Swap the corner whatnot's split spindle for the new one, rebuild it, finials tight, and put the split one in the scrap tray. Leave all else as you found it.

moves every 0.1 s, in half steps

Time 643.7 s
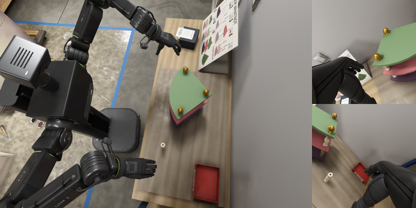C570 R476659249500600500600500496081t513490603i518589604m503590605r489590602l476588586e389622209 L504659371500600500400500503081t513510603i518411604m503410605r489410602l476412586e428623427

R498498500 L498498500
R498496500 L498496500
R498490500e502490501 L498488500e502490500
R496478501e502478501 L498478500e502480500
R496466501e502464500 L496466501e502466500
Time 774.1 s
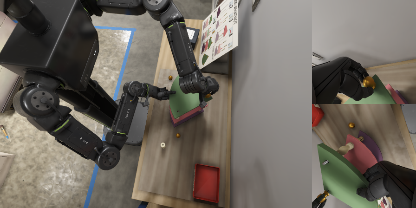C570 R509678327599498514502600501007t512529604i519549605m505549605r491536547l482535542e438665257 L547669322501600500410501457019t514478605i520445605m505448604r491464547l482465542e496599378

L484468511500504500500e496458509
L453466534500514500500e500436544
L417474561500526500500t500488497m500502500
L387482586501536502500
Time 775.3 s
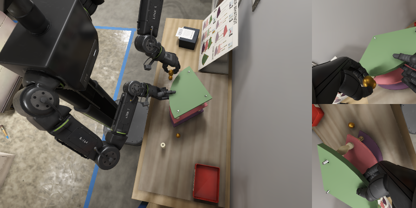C570 R509678327599498514502600501007t512529604i519549605m505549605r491536547l482535542e438665257 L506670353501600500400501510019t513477604i520443605m505447605r491464547l482465542e492581416

L458614543501546502500e501624585
L476634534501544502500e491658588
L489650528500544500500e475674582
L500660523500544500500e461670575
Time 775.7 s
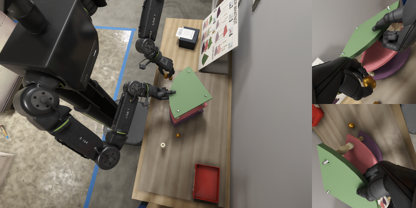C570 R509678327599498514502600501007t512529604i519549605m505549605r491536547l482535542e438665257 L501690359500600500406500534019t513476604i520443605m505447605r491464547l482465542e491603428

L504662522500542500500e450658560
L505648519499538498500e453628540
L505626517499532498500
L504594513499524498500
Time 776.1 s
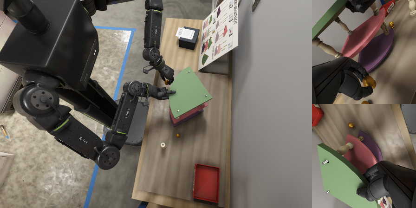C570 R509678328599498514502600501007t512529604i519549605m505549605r491536547l482535542e438665257 L502714362500600500416500554019t513476604i520443605m505447605r491464547l482465542e485625436

L502564508499518498500
L501536504
hold
hold
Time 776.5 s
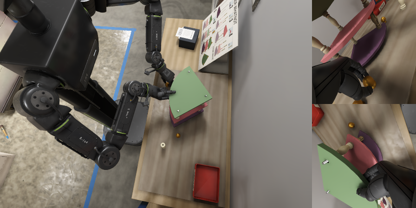C570 R509678328599498514502600501007t512529604i519549605m505549605r491536547l482535542e438665257 L502723363500600500420500560019t513476604i520443605m505447605r491464547l482465542e483630435

Rt501519493i499491497
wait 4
L499498498
L499498496
hold
L498498499
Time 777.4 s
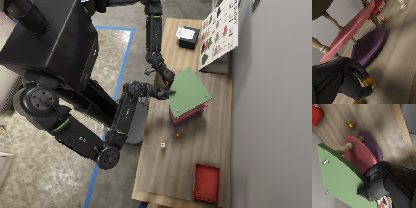C570 R509678328599498514502600501007t512529605i520549605m505549605r491536547l482535542e438665257 L503723363500600500420500560019t513476604i520443605m505447605r491464547l482465542e483631435

Lt500489497i499508498m500504499
hold
hold
L498512501
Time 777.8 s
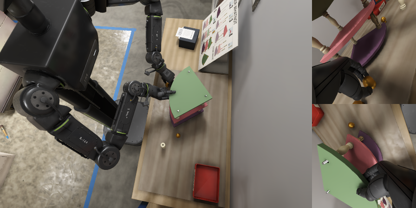C570 R509678328599498514502600501007t512529605i520549605m505549605r491536547l482535542e438665257 L502723363500600500420500560019t512476604i520444605m505447606r491464547l482465542e483631435

L496524501501500502500
L496528501
L496522501t501492498i499506499m500503499
L498514501t500497500i500502500m500501500
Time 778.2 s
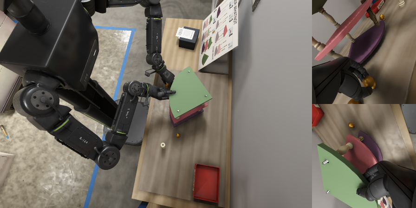C570 R509678328599498514502600501007t512529605i520549605m505549605r491536547l482535542e438665257 L502726363500600500420500560019t512476604i520444605m505447606r491464547l482465542e483633434

L498508501t500501500i500499500m500499500
Lt500501500
Lt500501500i500497500m500497500
Lt500502500i500497500m500497500
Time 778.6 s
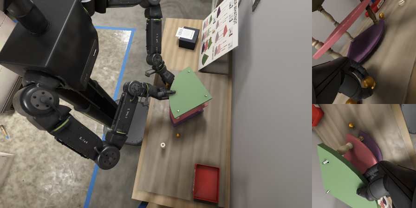C570 R509678328599498514502600501007t512529605i520549605m505549605r491536547l482535542e438665257 L502728363499600500420499560023t511479605i520442605m505446606r491464547l482465542e482634434

Lt501505500i500494500m500493500r500501501l500501501
Lt501511500i500491500m500488500
Lt501508500i500493500m500490500r500500504l501502504
Li500496500r500501503l500501503
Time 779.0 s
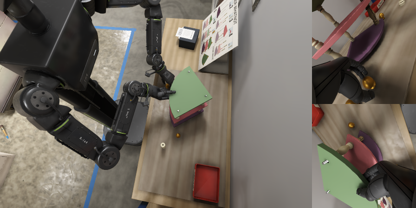C570 R509678327599498514502600501007t512529605i520549605m505549605r491536547l482535542e438665257 L502728363500600500420499560040t512487605i520434606m506435606r491465548l482466544e482634434

Lr500501506l501501505
Rt500510497i499495499m500495498 L498486499
Rt500499500i500499500m500499500 L498462499r500500504l501501503e507474509
Ri500501500m500501500 L498430501490500488500t500495499i500502499m500503499r500500502l500500502e493468533
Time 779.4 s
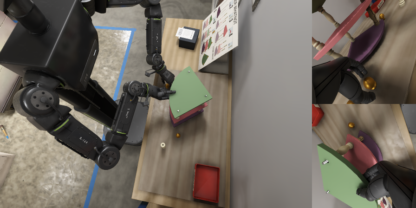C570 R509678328599498514502600501008t512529605i520549606m505549605r491536547l482535542e438665257 L502726363500600500420500560043t512488605i520433605m506433606r491466554l482467549e483633434

Rt500499500i500502500m500502500 L496400501477500471500t501479496i499510499m499510497r501500500l500499500e466476564
R498498499500502500500t500499500i500503500m500502500 L494374502460500447500t500494499i499503500m500503499r500500501l500500501e430498590
R496498501499504498500t500498500i500503500m500503500 L494354502443500425500t502479494i499512498m500511497r500500499l500500499e405514599
R496500501501508496500t500493500i500506500m500506500r500500502l500499501 L498346501431500411500t500510502i500497501m500496502r500500501l500501501e404524585
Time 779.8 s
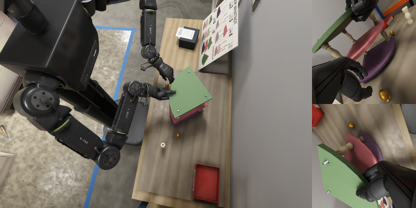C570 R509678327599498513502600501013t512527605i520552605m505552605r491536547l482535542e438665257 L503709363522596484423527558024t513476603i519440605m505440604r492466555l482467550e475630446

R498500501500510494500t500494500m500505500r500499503l500499504 L503346497427500404500m500496501e423528557
R500500500500510494500t500496500r500498506 L513362486428500408500i501493501r500500501e456534521
R502500499500510494500l501499505e491516521 L524388475435502418500e489538489
R499502498501510496500t500508500i500495500m500495500r500499506l501499505 L529418469448502434500e510538470
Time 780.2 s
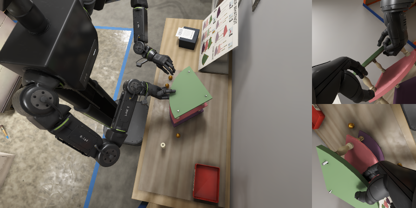C570 R509678328599495509505600500023t512521605i520557605m505557605r492534551l482534546e437666259 L506687361560568457446574540036t513484605i520437606m505436605r492466555l482468550e465635453

L527444472461502451500
Ri500494500m500495500r500500502l500500502 L517466481476502467500
Rt500507500i500494500m500495500 L507482490487500483500
Rt500501499i500494500m500495500
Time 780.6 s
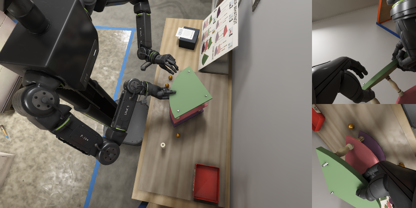C570 R510678327600494505506600501012t512527605i520551606m505552605r492534556l482533550e436668261 L511678357573540445468592524037t513485605i520436605m505436605r492466555l482468550e468639448

Ri500494500m500495500 L499496496
Rt501514496i499494498m500495498
Rt505535483i497485493m499487492r500500498l500500498
Rt509549465i495477486m498479485l501500498
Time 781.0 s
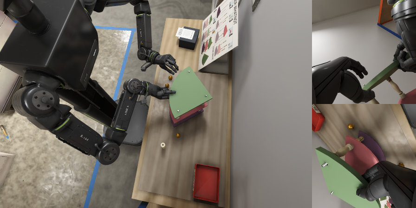C570 R509679327600494505506600501008t512528605i520548606m505549606r492534555l482533550e436668261 L511677357574538444470593522037t513485605i520436605m505436605r492466555l482468550e468639448

Rt510550459i494473483m498476482r500500497
Rt510549460l501501498
Rm498476483r500500498l501500498
Rr500500498
Rr500500498l500500498
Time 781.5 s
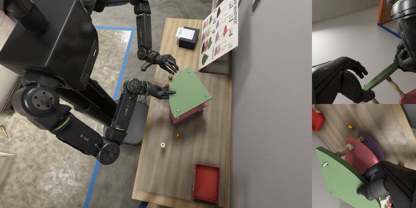C570 R509678327600494505506600501005t513530604i520548605m505548605r492534551l483533546e436668261 L511677357574538445470593522037t513485605i520436605m505436605r492466555l482468550e468639448

hold
Rr500500498l500500498
L499500498t500498500i500502500m500502500
Rr500501498l500501498 L508500492499500498500t500494499
L520502482t500498500
L530502473499500496500
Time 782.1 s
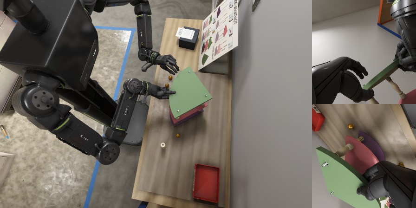C570 R509678327600494505506600501005t513530604i520548605m505548605r492534549l482534544e436668261 L512677356574537444470593522032t513482604i520438605m505437605r492466555l482468550e468640447

L533502468t500499500i500503500m500502500
Rr500501499l500501499 L529502471t500496500i500505500m500504500
L525500476501500498500i500505500m500504500
L514500484t500496500i500504500m500504500
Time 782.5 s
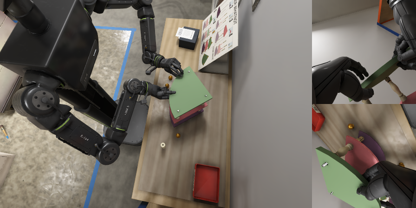C570 R510678327600494505506600501005t512530604i520548605m505548605r492535548l482535543e436668261 L518678351575536444472593522026t513480604i520442605m505441605r492466555l482468550e471642443

Li500502500m500501500
Lt500493498i499504499m500503499r500500498l500499498
Lt500497500i500503500m500504500r499500500l501500500
Lt500497500i500504500r500500501
